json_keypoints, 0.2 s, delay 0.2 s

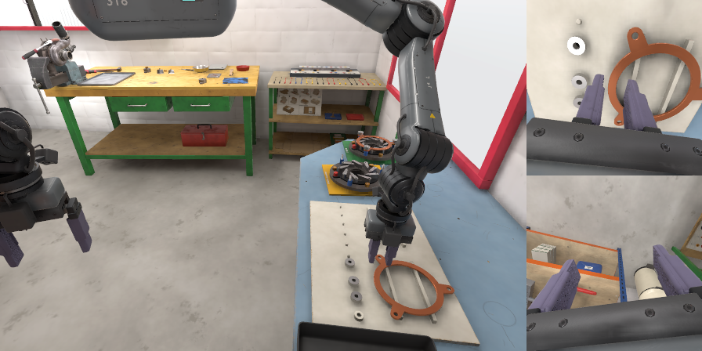R 308 -243 259, 0 0 -100, 0 100 0, 94. L 369 407 85, 0 0 -100, 49 87 0, 28. Base. Camera 753 -5 613, -82 25 -52, 30 95 -1
{"right": {"points": [307.9, -242.8, 379.0, 307.8, -299.9, 259.1, 307.9, -185.9, 259.0]}, "left": {"points": [368.4, 406.9, 204.6, 380.3, 427.5, 84.6, 356.9, 385.8, 84.7]}, "base": [0.0, 0.0, 0.000]}

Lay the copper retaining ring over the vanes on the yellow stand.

{"right": {"points": [307.5, -242.8, 378.9, 307.4, -299.8, 258.9, 307.5, -185.8, 258.9]}, "left": {"points": [393.6, 396.3, 178.8, 403.6, 417.7, 58.7, 383.5, 374.4, 58.8]}, "base": [-0.1, 0.1, 0.000]}
